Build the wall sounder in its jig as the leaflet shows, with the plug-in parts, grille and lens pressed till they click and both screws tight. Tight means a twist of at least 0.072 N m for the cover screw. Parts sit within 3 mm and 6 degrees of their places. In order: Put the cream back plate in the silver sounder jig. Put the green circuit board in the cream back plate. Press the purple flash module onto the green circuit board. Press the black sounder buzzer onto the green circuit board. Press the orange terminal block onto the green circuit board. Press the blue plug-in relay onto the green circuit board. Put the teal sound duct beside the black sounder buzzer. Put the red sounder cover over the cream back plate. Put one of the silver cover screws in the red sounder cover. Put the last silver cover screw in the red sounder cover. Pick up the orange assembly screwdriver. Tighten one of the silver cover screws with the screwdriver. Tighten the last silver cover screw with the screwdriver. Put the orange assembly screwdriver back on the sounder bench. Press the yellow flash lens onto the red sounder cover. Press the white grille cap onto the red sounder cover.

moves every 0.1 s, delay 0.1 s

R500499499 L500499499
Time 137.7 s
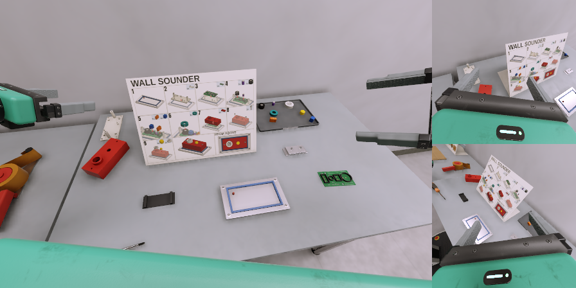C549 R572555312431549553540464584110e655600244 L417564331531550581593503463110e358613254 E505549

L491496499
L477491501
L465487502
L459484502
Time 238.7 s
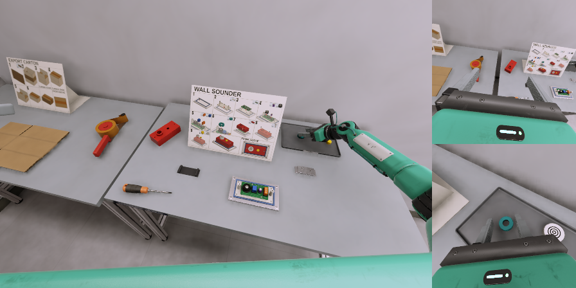C549 R615665409458564564584500555049e639603284 L385557318521550584597503474110e355613235 E498549

R500512502
R500506500
hold
hold
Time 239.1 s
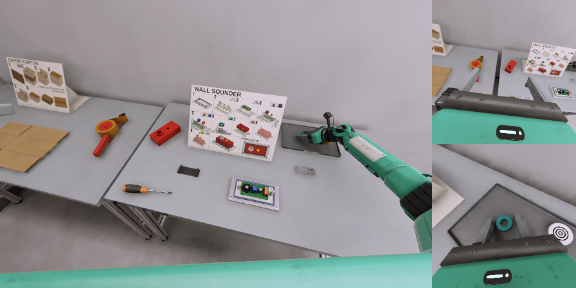C549 R615670410457564564583501555049e635607286 L385557318521550584597503474110e355613234 E498549

R500498499500500500460
R500499499500500500460
R500499499500500500460
R500499499500500500490
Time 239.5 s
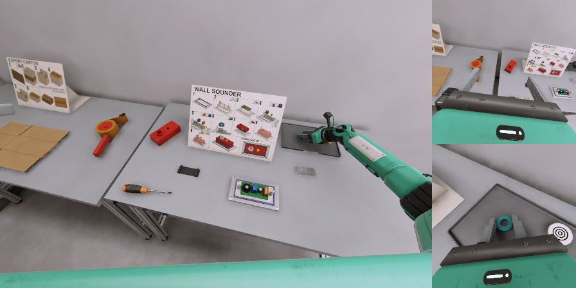C549 R615669410457564564584501555035e635607286 L385557318521550584597503474110e355613235 E498549

R500499499500500500490
R500499499500500500490
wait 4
R500491499
R498484496500499500500
R490479483500496500500
R480481468500494500500
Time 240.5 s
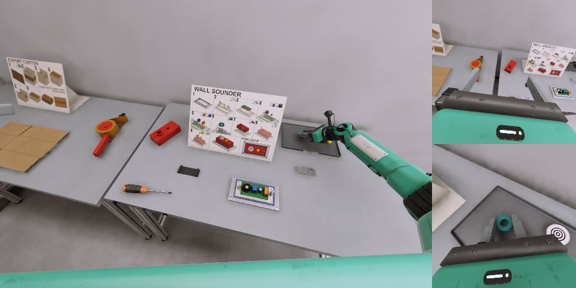C549 R615666410457564564583501555035e637605285 L385557318521550584597503474110e355613234 E498549

R474486457501492500500
R470494451500490501500
R468499449500489501500
R467500449500489501500
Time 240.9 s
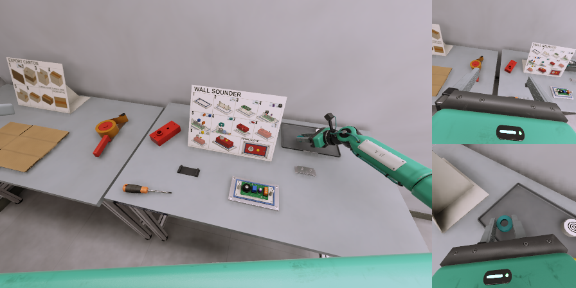C549 R605661394451564559577500564035e647600273 L385557318521550584597503474110e355613235 E498549

R466500451500488501500
R464499452499488500500
R462498453499488500500
R460496455500488500500
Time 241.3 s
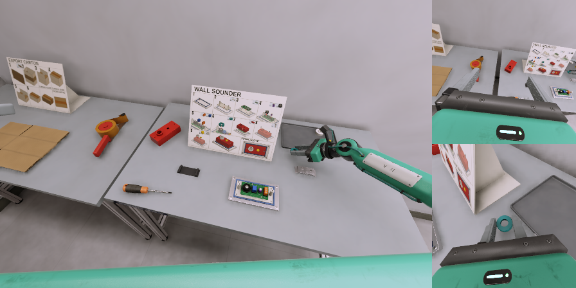C549 R591661374442564551566500575035e653596263 L385557318521550584597503474110e355613235 E498549

R458495457500488501500
R456494460500488501500
R454493463500488501500
R453491466500488500500
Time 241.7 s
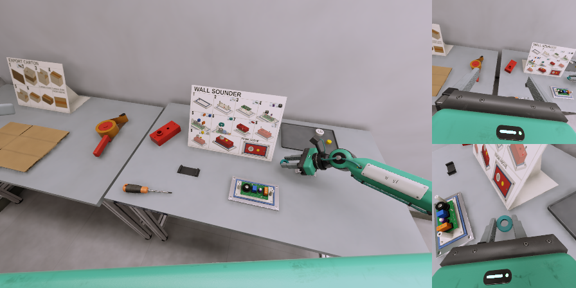C549 R574660356435564540552500585035e655593259 L385557318521550584597503474110e355613235 E498549

R452490468500488500500
R451490469500489500500e494506512
R450490470500489501500e492509514
R452491472500490501500
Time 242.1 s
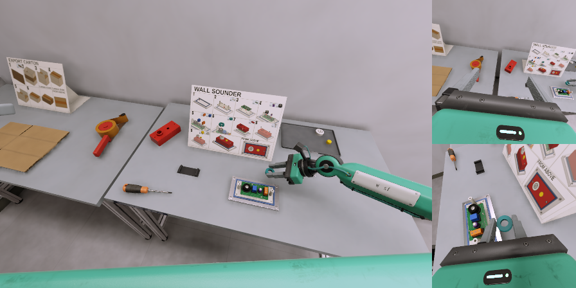C549 R554656343429564529537500593035e654594262 L385557318521550584597503474110e355613235 E498549

R455495473500491500500
R460500476500492500500
R473505484500495500500
R486509491500497500500
